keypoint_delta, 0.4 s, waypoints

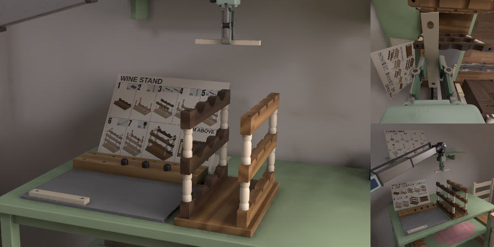R 114 105 1433, 1 100 -1, -27 0 -96, 25. Camera 1336, 0 23 97, 100 -1 0

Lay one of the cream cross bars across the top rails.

R564576535494500476505500525
